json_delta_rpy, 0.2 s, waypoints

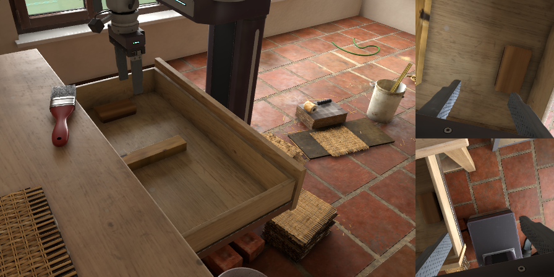R 408 1 268, 0 0 -100, 0 -100 0, 110. L 413 254 125, -1 1 -100, 0 -100 -1, 77. Camera 767 1077 599, -49 -64 -60, -82 57 5

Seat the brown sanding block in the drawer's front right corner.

{"right": {"position": {"x": -0.1, "y": 0.0, "z": 0.0}, "rotation": {"roll": 0.1, "pitch": 0.0, "yaw": 0.0}}, "left": {"position": {"x": 16.6, "y": -32.0, "z": -32.9}, "rotation": {"roll": -0.3, "pitch": -0.5, "yaw": 0.0}}}
